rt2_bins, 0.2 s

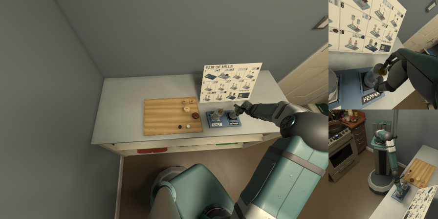R 616 338 119, -4 9 -99, 93 37 -1, 22, tips 16 20 107, 17 71 108, 6 43 69. Base. Head 62 62. Camera -30 230 885, 22 42 -88, 88 -47 0

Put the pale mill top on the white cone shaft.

0 128 127 129 128 128 128 201 128 128 128 128 128 128 128 128 129 128 128 128 128 128
